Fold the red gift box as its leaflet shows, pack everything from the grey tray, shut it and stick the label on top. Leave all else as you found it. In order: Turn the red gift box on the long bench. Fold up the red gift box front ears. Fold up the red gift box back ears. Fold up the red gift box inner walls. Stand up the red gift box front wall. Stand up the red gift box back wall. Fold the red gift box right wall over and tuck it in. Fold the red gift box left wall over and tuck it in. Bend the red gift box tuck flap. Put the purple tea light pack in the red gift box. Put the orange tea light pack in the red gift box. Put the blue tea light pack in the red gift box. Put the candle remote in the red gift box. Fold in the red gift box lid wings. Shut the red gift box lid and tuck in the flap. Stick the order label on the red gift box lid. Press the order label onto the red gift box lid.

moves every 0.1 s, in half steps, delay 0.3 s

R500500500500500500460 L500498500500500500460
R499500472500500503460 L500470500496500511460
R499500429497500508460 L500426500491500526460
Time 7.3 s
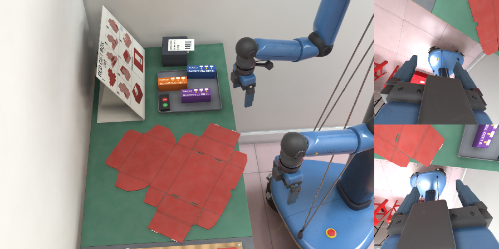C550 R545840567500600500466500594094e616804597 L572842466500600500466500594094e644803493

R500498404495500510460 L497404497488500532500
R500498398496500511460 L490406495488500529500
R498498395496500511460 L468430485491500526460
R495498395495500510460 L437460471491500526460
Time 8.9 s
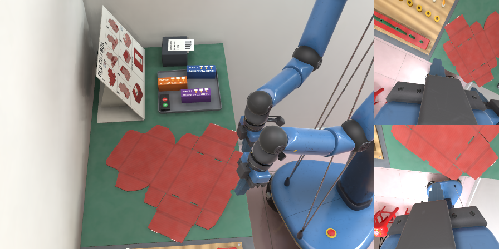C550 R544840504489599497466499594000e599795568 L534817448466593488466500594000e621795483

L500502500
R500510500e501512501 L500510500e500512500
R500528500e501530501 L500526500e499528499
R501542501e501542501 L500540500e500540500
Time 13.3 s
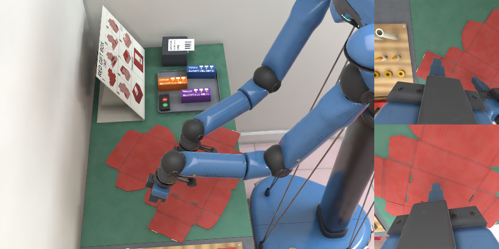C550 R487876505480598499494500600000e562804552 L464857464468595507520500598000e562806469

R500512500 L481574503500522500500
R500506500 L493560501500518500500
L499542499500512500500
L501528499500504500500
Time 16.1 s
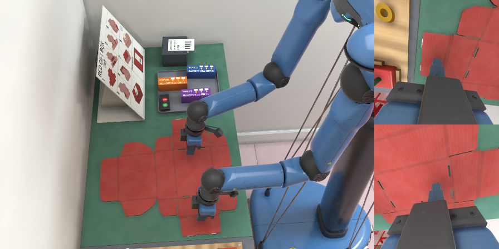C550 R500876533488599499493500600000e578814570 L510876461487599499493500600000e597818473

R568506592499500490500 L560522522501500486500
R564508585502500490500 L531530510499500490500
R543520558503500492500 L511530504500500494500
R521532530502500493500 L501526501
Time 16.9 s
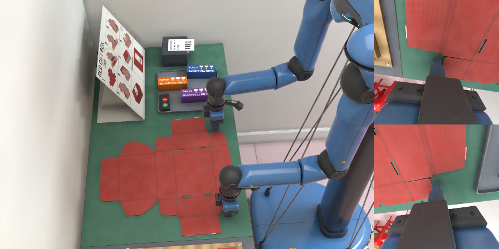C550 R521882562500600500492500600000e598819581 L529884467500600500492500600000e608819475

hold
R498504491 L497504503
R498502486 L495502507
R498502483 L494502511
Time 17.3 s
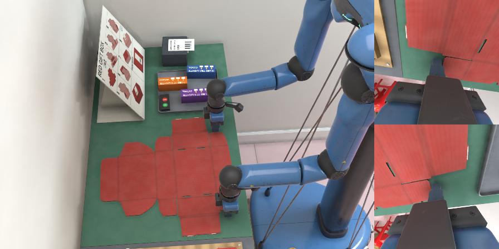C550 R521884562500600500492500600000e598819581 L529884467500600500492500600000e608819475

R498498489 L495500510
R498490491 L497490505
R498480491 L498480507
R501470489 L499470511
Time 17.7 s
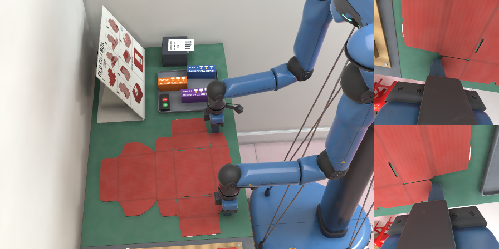C550 R521884560500600501492499600000e597819581 L528884468500600499491501600000e607819475

R501464486 L499466514
R501462480 L500464518
R500462473 L498462525
R502464466 L498464534
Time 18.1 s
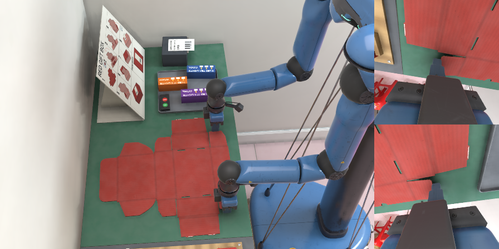C550 R521878558500600501492499600000e597819581 L528878469500600499492501600000e607819475

R503470458 L496470541504502499500
R503478452492500499500 L497478545510502499500
R503486449483500499500 L496486549514500501500
R503494449482500497500 L494492548515500502500
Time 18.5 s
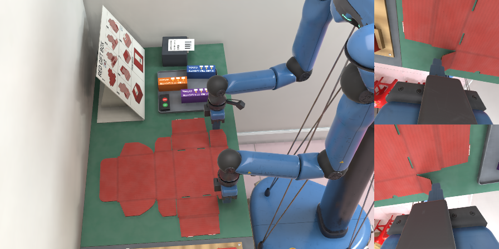C550 R521870554500600501492499600000e596819580 L527870474500600499492501600000e607819475

R503500449483500499500 L496498549517500501500
R504506451484500500500 L497506548517500501500
R506514455486500499500 L496512544515500502500
R505526461487500498500 L498518537513500502500
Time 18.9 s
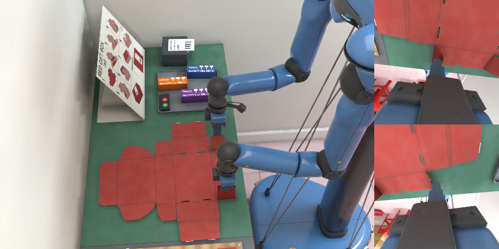C550 R522868543501600491492509599000e595819579 L527868485499600509492491599000e606819475

R503540468490500498500 L495524531511500501500
R500548479 L495536518
R499542493 L497542505
R500538500 L501538499
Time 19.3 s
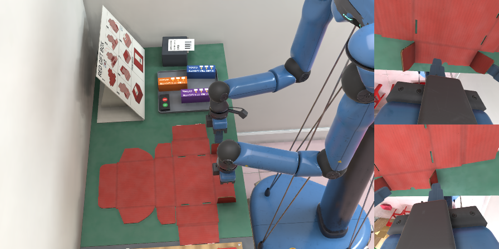C550 R523872533502598480493520598000e594819578 L526872495498598520492480598000e606819475

R501532501 L501530499
R501522501 L501520499
L500508500
R500476500504500499500 L500474500496500498500
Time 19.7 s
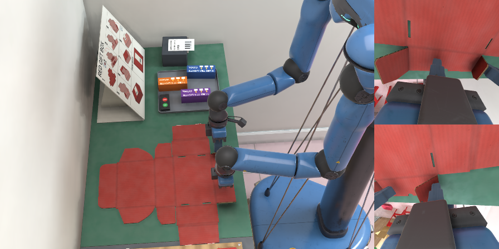C550 R523879532501598480492520598000e594819578 L526880496498598521492479597000e606819475

R497442500507500499500 L497440500492500499500
R483424499508500501500 L483426496492500499500
R464430502508500501500 L466432492493500498500
R437464505507500502500 L439464485493500498500
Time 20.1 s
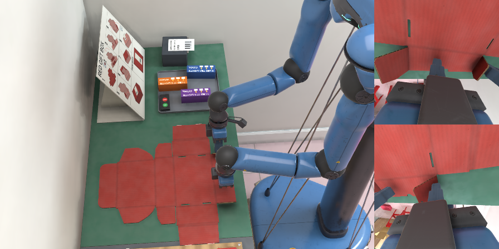C550 R523877532502598481493519598000e594818578 L526877496499598519492481598000e606819475

R413498510507500502500 L416500475493500498500
R405516525507500499500 L410518462493500498500
R408524538507500499500 L415520450493500501500
R412520549507500502500 L423520440493500501500
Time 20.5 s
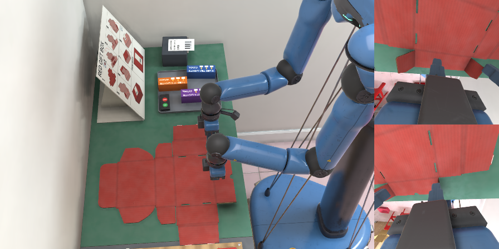C550 R510866533500599488492512599000e582816573 L513867492499599513492487599000e592817476

R419518553507500502500 L430520433493500501500
R422518556507500502500 L430520431493500501500
R420520558507500502500 L430522431493500501500
R420524555507500502500 L430524433493500501500
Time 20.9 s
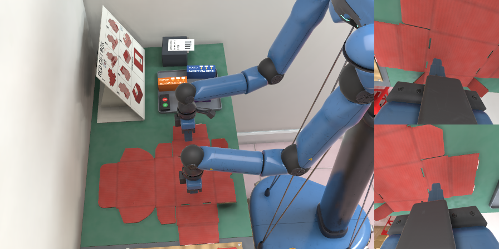C550 R493871542501600492492508599000e570812571 L497871481500600508492492599000e580814476

R428528551508500503500 L436528439492500499500
R451532535507500502500 L457532461493500501500
R476534516504500502500 L480534480494500502500
R494526505 L495528494
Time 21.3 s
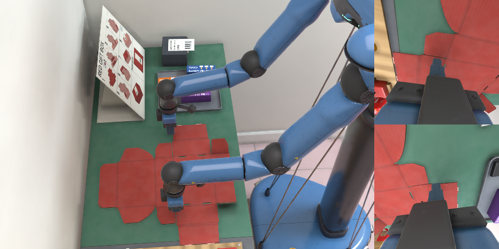C550 R475876554501600497492503600000e554804571 L482876466500600503492497600000e563807471

R501518501 L500518500
L504510502
hold
hold
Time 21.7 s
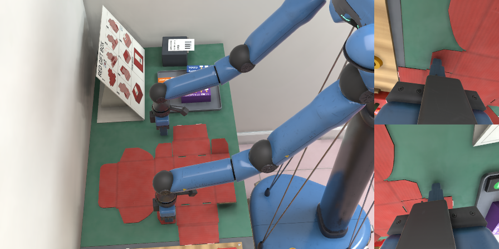C550 R470883557500600500492500600000e544797571 L478883462500600500492500600000e554800469

hold
hold
R497502500
R496504498
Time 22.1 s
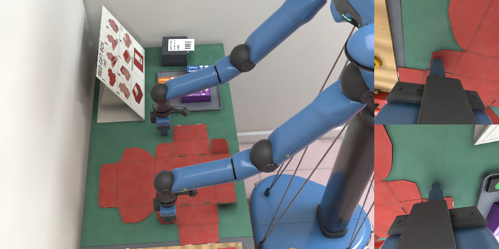C550 R471884557500600500492500600000e544797571 L478883462499600500492500600000e554800470

hold
hold
hold
R499502493 L501508507
R499502487 L501508513
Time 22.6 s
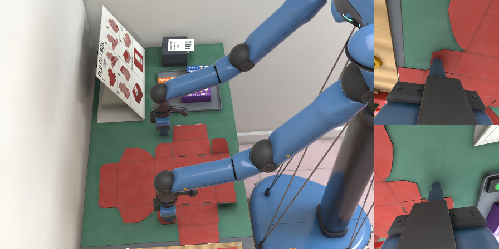C550 R470884557500600500492500600000e543796571 L478883462499600500492500600000e554800470

R501502489 L502508514
R501500492 L502506511
R500492494 L502496509
R500480497 L502486509
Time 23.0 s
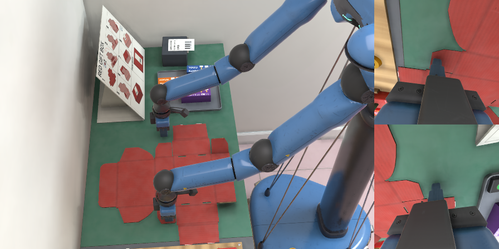C550 R470884555500600500492500600000e543796570 L478883463500600500492500600000e554800470

R499470496 L500472506
R501466492 L501466507
R504464486 L500464516
R503462479 L499462523
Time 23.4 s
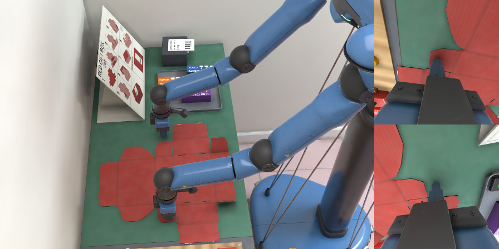C550 R470882555500600500492500600000e545797570 L478882465500600500492500600000e555801471

R500464470 L498464531
R502468463 L498468537501500499500
R504474459493500498500 L496476541507500499500
R504482456487500498500 L496482544514500501500
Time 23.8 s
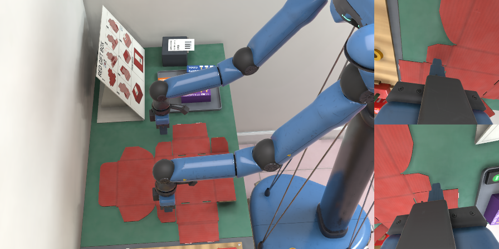C550 R471874551500600500492500600000e547799569 L477874468499600500492500600000e557803472

R503492452485500498500 L499490547517500501500
R504500451483500499500 L498500549515500502500
R504506453484500500500 L496508547514500501500
R505514458486500499500 L497514542514500501500
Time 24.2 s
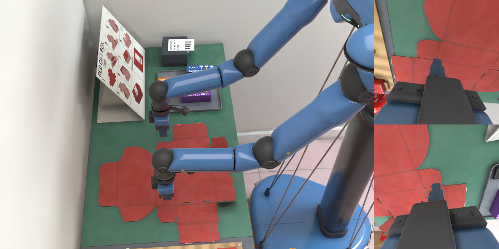C550 R471868543501600495492505600000e547798567 L477868477500600505492495600000e557803474

R504518462489500499500 L496518538513500502500
R502524469492500499500 L498524531508500501500
R500532482494500500500 L497532518506500500500
R500540494 L501540507
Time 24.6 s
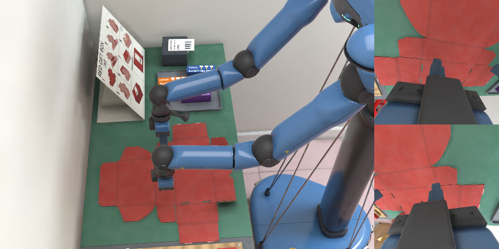C550 R472870532501599484492516598000e547797565 L476869487499599516492484598000e556802476

R501540501 L500538500
R500532500 L500532500
R500522500 L500520500
R500506500
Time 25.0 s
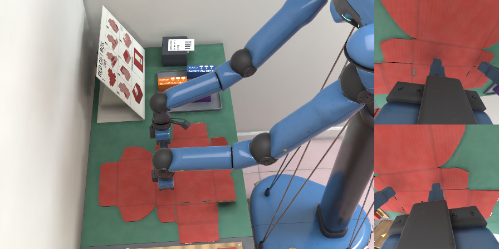C550 R473877528502598480492520598000e544795563 L476877492498598521492479597000e554801477

R500472500503500500500 L500472500496500501500
R503438500507500502500 L504438499492500499500
R518420503507500502500 L518420500
R536420508506500500540 L536420498496500498540
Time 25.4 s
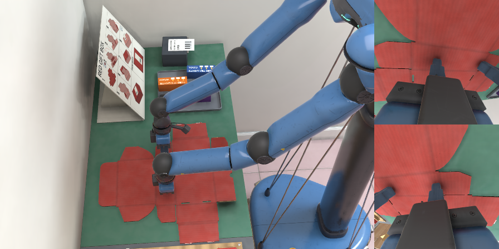C550 R472882528502598480492520598000e541792562 L476882492498598521492479597000e553800477

R561450526504500499540 L563450484496500498540
R579486547504500499540 L584488465497500500540
R569512575504500499540 L579512435497500500540
R544522598503500500540 L558520409496500498540
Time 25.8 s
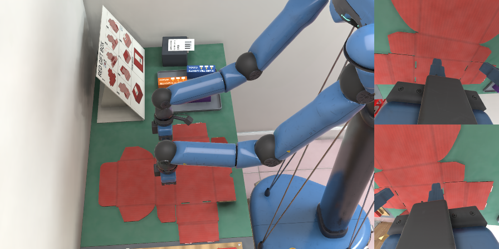C550 R476866529501599484492516598000e551800564 L479866491498599517492483598000e560805477

R527526609501500499533 L544526396497500497536
R523528610503500497500 L540528395496500498500
R521534605504500499500 L537534400
R520540592506500500500 L532540413496500498500
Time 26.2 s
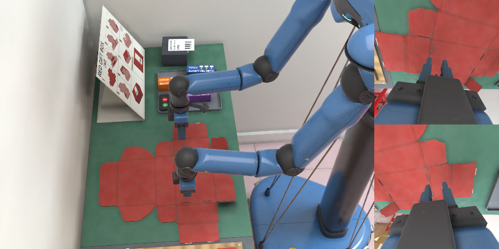C550 R489866544500599486492514599037e566811573 L495866478498599514492486599033e575813473

R514546557 L522548443
R506550524503500500500 L510550475497500500500
R501540507 L502540493
R499524501 L499526499
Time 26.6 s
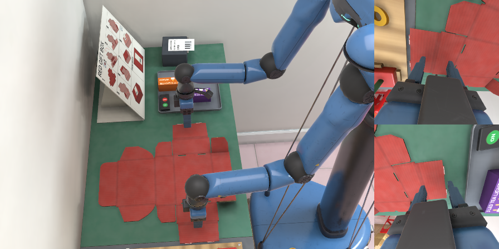C550 R494875568501599489492511599055e574814581 L503875455499599512492488599055e581814468

R497512500 L500512500
R500504500
hold
hold
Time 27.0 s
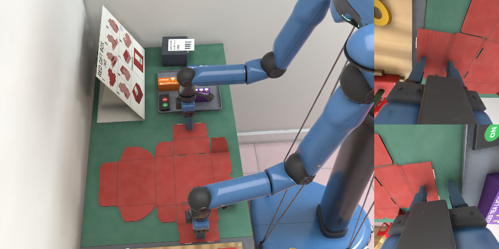C550 R494882570501599489492511599055e573814581 L504882453499599511492489599055e581814467

R509474495503500500460 L507480502499500499460
R519450488506500500460 L517456504496502498460
R543456476506500500460 L537458505494502500460
R564476464506500500460 L559476509494500500500
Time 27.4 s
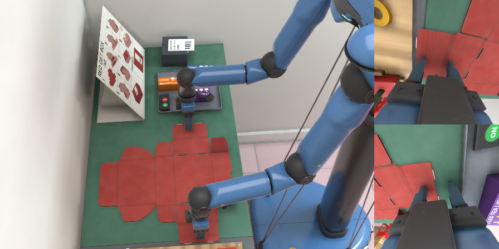C550 R495882570501600490492510599055e574814580 L504882453499599510492490599055e582815468

R575488461506502500462 L572484511494500500460
R575490458504502499500 L573488513494500500462
R569492455504500499500 L563490519496500498500
R560492453504500499500 L549492528496502498500
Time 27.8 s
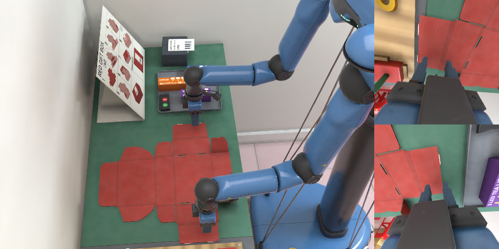C550 R503875565500600494492506600024e582817580 L511875454500600506492494600038e590817470

R542494444504500499500 L530496543496502498500
R523496442504500499500 L514498552496500498500
R510488448 L503488548
R504480456497500500500 L497480542503500500500
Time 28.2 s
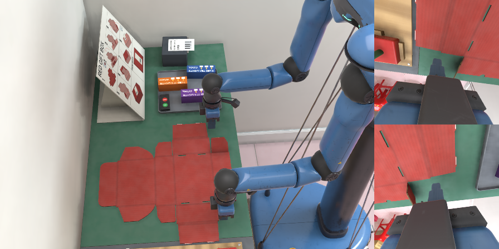C550 R518872555500600498493502600000e594819580 L525872459500600502493498600000e604819474

R503482458492500499500 L496482541508500501500
R503488455486500499500 L497488542514500501500
R503496455483500499500 L497494545515500502500
R501502456483500499500 L497502545514500501500
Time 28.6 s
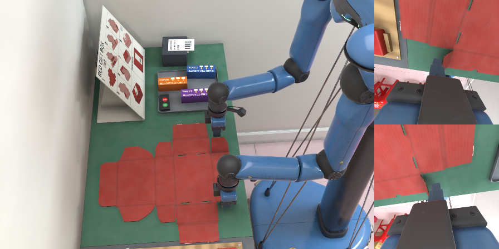C550 R522870544500600500493500600000e594818578 L527870469500600501493499600000e606819475

R501510459486500499500 L497512542516500500500
R502516460486500499500 L496518538514500501500
R503522468487500498500 L498522531513500502500
R502526475492500499500 L500526527511500501500
